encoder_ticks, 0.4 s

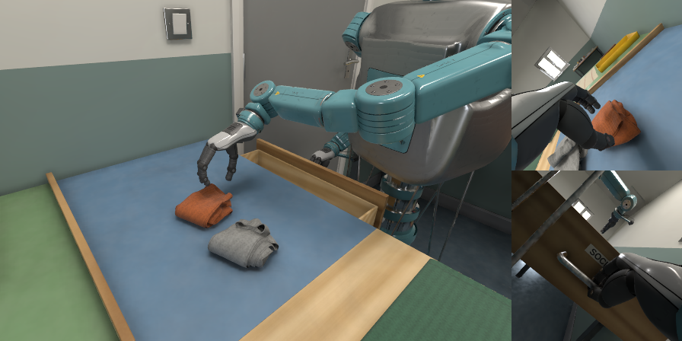R joints -47 6 5 105 -43 30 40, 219 -205 684, 54 21 -82, 77 29 57, 0, tips 16 42 122, 22 52 124, 4 50 124. L joints 79 1 -88 71 19 -91 97, 620 13 879, 23 11 -97, -88 -39 -26, 57, tips 15 -11 125, 21 -83 125, 4 -83 125. Torso joints 278. Base. Camera 742 604 1216, -31 -83 -47, -94 34 2
1518,2111,2101,3247,1558,2393,2504,0,16,42,122,22,52,124,4,50,124,2944,2057,1044,2854,2265,1016,3148,57,15,-11,125,21,-83,125,4,-83,125,278,0,0,2048

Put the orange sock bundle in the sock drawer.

1511,2113,2101,3256,1558,2391,2506,0,20,70,107,19,31,113,5,42,119,2913,2049,1032,2828,2241,1043,3165,58,15,-10,125,21,-83,125,4,-83,125,279,0,0,2048
